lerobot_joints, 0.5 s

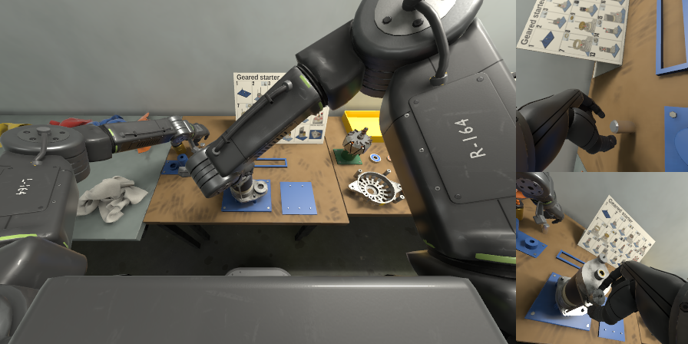R joints 116 -5 -117 117 76 -81 141, 384 59 207, 0 0 -100, 95 -31 0, 17, tips 14 18 104, 13 59 105, 6 37 53, -8 35 47, -18 35 43. L joints 82 38 -114 70 57 -24 16, 665 253 67, 23 29 -93, -79 62 0, 21, tips 13 -16 104, 13 -63 106, 5 -37 63, -8 -34 56, -18 -33 50. Torso joints 749. Base. Head 0 56. Camera 125 2 627, 56 0 -83, 0 -100 0
{"right_j1.pos": 116.2, "right_j2.pos": -5.4, "right_j3.pos": -116.5, "right_j4.pos": 117.2, "right_j5.pos": 75.9, "right_j6.pos": -81.0, "right_j7.pos": 141.3, "right_grip.pos": 21, "right_thumb_x.pos": 14.1, "right_thumb_y.pos": 18.4, "right_thumb_z.pos": 104.1, "right_index_x.pos": 13.0, "right_index_y.pos": 59.1, "right_index_z.pos": 105.4, "right_middle_x.pos": 5.8, "right_middle_y.pos": 37.2, "right_middle_z.pos": 53.1, "right_ring_x.pos": -8.1, "right_ring_y.pos": 34.9, "right_ring_z.pos": 47.4, "right_little_x.pos": -18.3, "right_little_y.pos": 34.7, "right_little_z.pos": 42.6, "left_j1.pos": 81.8, "left_j2.pos": 38.4, "left_j3.pos": -114.4, "left_j4.pos": 70.5, "left_j5.pos": 57.2, "left_j6.pos": -23.7, "left_j7.pos": 16.0, "left_grip.pos": 26, "left_thumb_x.pos": 12.6, "left_thumb_y.pos": -16.3, "left_thumb_z.pos": 104.1, "left_index_x.pos": 12.8, "left_index_y.pos": -62.7, "left_index_z.pos": 105.7, "left_middle_x.pos": 5.5, "left_middle_y.pos": -36.9, "left_middle_z.pos": 62.7, "left_ring_x.pos": -8.5, "left_ring_y.pos": -34.2, "left_ring_z.pos": 55.8, "left_little_x.pos": -18.2, "left_little_y.pos": -32.7, "left_little_z.pos": 50.4, "t1.pos": 749.2, "forward.pos": 0.0, "left.pos": 0.0, "turn_left.pos": 0.0, "pan.pos": 0.0, "tilt.pos": 56.1}

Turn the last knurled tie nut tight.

{"right_j1.pos": 115.5, "right_j2.pos": 7.1, "right_j3.pos": -119.6, "right_j4.pos": 126.7, "right_j5.pos": 54.4, "right_j6.pos": -61.9, "right_j7.pos": 111.5, "right_grip.pos": 23, "right_thumb_x.pos": 13.2, "right_thumb_y.pos": 17.8, "right_thumb_z.pos": 104.1, "right_index_x.pos": 13.0, "right_index_y.pos": 61.1, "right_index_z.pos": 105.4, "right_middle_x.pos": 5.8, "right_middle_y.pos": 36.5, "right_middle_z.pos": 60.6, "right_ring_x.pos": -8.0, "right_ring_y.pos": 34.0, "right_ring_z.pos": 53.3, "right_little_x.pos": -17.4, "right_little_y.pos": 32.6, "right_little_z.pos": 48.6, "left_j1.pos": 81.8, "left_j2.pos": 38.3, "left_j3.pos": -114.5, "left_j4.pos": 70.3, "left_j5.pos": 57.3, "left_j6.pos": -23.6, "left_j7.pos": 16.0, "left_grip.pos": 25, "left_thumb_x.pos": 12.5, "left_thumb_y.pos": -16.1, "left_thumb_z.pos": 103.8, "left_index_x.pos": 12.8, "left_index_y.pos": -62.6, "left_index_z.pos": 105.7, "left_middle_x.pos": 5.5, "left_middle_y.pos": -36.9, "left_middle_z.pos": 63.0, "left_ring_x.pos": -8.5, "left_ring_y.pos": -34.3, "left_ring_z.pos": 55.9, "left_little_x.pos": -18.0, "left_little_y.pos": -32.7, "left_little_z.pos": 50.4, "t1.pos": 749.6, "forward.pos": 0.1, "left.pos": 0.2, "turn_left.pos": 0.0, "pan.pos": 0.1, "tilt.pos": 55.9}
